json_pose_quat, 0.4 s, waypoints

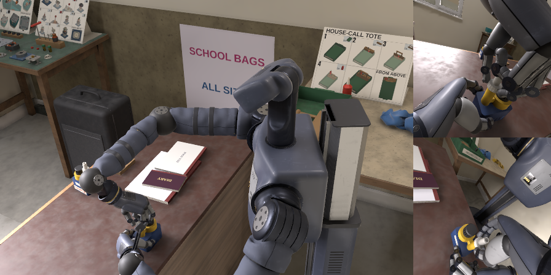R 473 -27 113, 0 0 -100, -98 -22 0, 21, tips 15 29 124, 23 65 125, 6 65 125, -10 41 65, -21 40 59. L 473 -30 34, -38 -73 -57, -89 46 0, 51, tips 16 -12 124, 24 -78 125, 6 -78 125, -10 -43 56, -22 -42 51. Base. Camera 168 968 1078, 6 -83 -55, -100 -4 -5
{"right": {"position": [0.473, -0.027, 0.113], "rotation": [0.000, 0.781, -0.624, -0.003], "gripper": 0.021, "thumb": [0.015, 0.029, 0.124], "index": [0.023, 0.065, 0.125], "middle": [0.006, 0.065, 0.125], "ring": [-0.010, 0.041, 0.065], "little": [-0.021, 0.040, 0.059]}, "left": {"position": [0.473, -0.030, 0.034], "rotation": [0.395, 0.460, -0.758, 0.239], "gripper": 0.051, "thumb": [0.016, -0.012, 0.124], "index": [0.024, -0.078, 0.125], "middle": [0.006, -0.078, 0.125], "ring": [-0.010, -0.043, 0.056], "little": [-0.022, -0.042, 0.051]}, "base": [0.000, 0.000, 0.000]}

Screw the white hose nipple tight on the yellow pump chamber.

{"right": {"position": [0.473, -0.028, 0.113], "rotation": [0.001, 0.716, -0.699, 0.002], "gripper": 0.004, "thumb": [0.016, 0.043, 0.121], "index": [0.022, 0.058, 0.124], "middle": [0.006, 0.057, 0.122], "ring": [-0.010, 0.041, 0.060], "little": [-0.020, 0.041, 0.055]}, "left": {"rotation": [0.396, 0.460, -0.758, 0.239], "gripper": 0.036, "thumb": [0.017, -0.030, 0.122], "index": [0.023, -0.070, 0.124], "middle": [0.006, -0.070, 0.123], "little": [-0.021, -0.041, 0.051]}}
